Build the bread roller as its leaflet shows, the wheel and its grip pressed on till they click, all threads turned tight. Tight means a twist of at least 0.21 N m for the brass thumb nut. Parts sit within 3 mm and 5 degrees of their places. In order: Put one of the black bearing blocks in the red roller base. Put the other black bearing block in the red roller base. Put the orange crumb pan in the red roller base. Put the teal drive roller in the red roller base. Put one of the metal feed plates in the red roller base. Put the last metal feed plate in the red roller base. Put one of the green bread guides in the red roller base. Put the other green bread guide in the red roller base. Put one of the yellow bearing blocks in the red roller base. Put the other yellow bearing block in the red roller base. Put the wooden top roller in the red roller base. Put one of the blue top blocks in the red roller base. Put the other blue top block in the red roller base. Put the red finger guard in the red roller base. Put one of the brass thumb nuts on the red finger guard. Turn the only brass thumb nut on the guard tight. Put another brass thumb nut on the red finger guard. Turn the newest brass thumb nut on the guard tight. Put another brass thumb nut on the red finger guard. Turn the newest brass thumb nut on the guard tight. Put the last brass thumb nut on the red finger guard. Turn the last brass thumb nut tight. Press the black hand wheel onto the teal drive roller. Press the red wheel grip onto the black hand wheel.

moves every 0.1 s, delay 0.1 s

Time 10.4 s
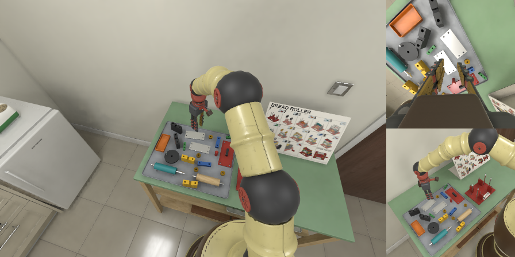C552 R499701416501600499570500571036e520572331

R451511527501491501500
R451511528501491501500
R451511528501491501500
R454512525501491501500
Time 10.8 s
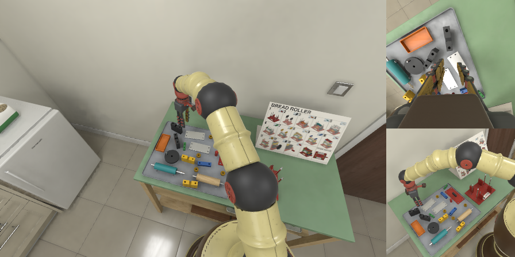C552 R480706428501600499561500580036e510587339

R468518517501494501500
R485522508
R497519502501499501500
R501510499
